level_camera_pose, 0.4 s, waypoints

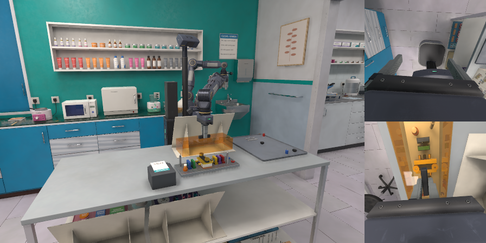R 120 340 1079, 0 100 -1, -33 1 94, 14. L 416 152 2079, 0 100 0, 26 0 -97, 110. Base. Camera 537, 0 23 97, 100 1 0
R530585520500600499467501594014 L604538770500600500526500403110 B500500500

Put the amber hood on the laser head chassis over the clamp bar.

R530596520500600499466501594007
